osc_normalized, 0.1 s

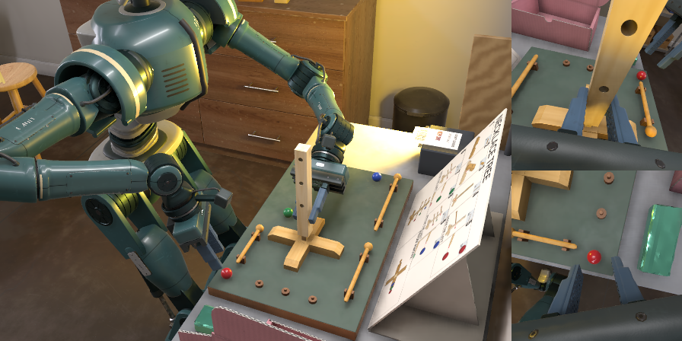R 338 -317 90, 32 13 -94, 41 -91 1, 37. L 462 -163 105, -1 -90 -43, -100 2 -1, 23. Base. Camera 777 -987 853, -37 72 -58, 91 41 -6

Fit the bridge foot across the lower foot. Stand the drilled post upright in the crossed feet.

[0.000, 0.000, 0.000, 0.000, 0.000, 0.000, 0.33, -0.002, 0.003, -0.007, 0.000, 0.000, 0.000, 1.00, 0.000, 0.000, 0.000]
